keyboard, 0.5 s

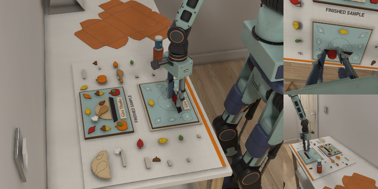R 117 947 1062, 0 100 0, -55 0 84, 43. Base. Camera 1018, 0 66 75, 100 1 0

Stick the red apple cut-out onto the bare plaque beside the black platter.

> d2 r2 w87 e57 x6
